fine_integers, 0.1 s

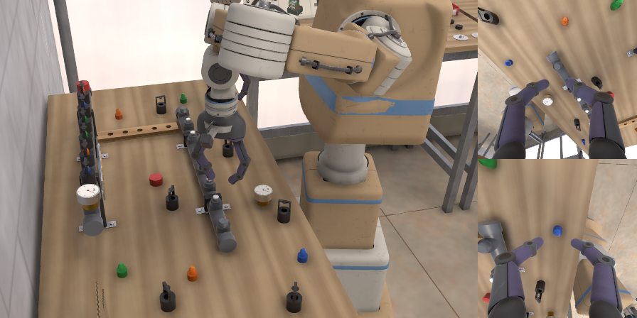R 296 -275 65, 0 0 -100, -97 -26 0, 45, tips 0 -31 146, 0 30 147. L 289 271 180, 0 0 -100, 97 -26 0, 27, tips 0 22 146, 0 -21 147. Base. Camera 239 1190 840, 2 -83 -56, -100 -2 1
29562,-27548,6546,-24909,19088,46,4494,0,-3120,14568,0,3034,14662,28933,27066,17993,24921,19109,31,2704,0,2223,14609,0,-2142,14653,0,0,0

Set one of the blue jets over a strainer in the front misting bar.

29545,-27692,5013,-24962,19056,24,4515,0,-3163,14571,0,3038,14668,28984,27137,17954,24929,19109,30,2708,0,2209,14606,0,-2137,14653,1,1,0
